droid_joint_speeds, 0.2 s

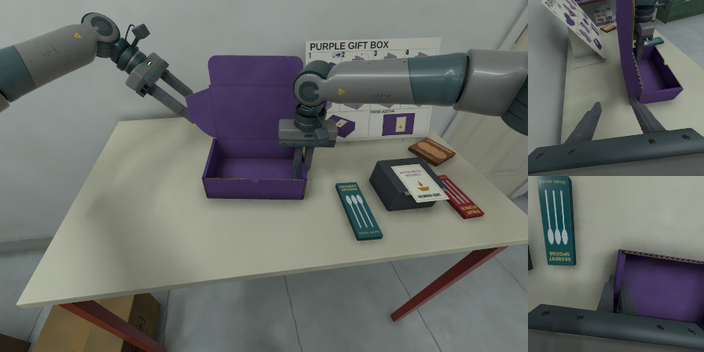R joints 102 15 -104 93 -80 78 -113, 607 -4 17, 1 0 -100, -15 99 0, 9. L joints 95 55 -89 76 -49 75 -65, 696 305 137, 10 -70 -71, -99 -14 0, 69. Torso joints 548. Base. Head 10 45. Camera 137 15 475, 70 12 -71, 17 -99 0

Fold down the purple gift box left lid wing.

[-0.01, 0.00, -0.01, -0.01, -0.01, -0.01, -0.02, 0.95, 0.07, 0.10, -0.10, 0.57, -0.07, -0.32, 0.35, 0.46, 0.006, 0.000, 0.000, 0.00, 0.00, 0.00]
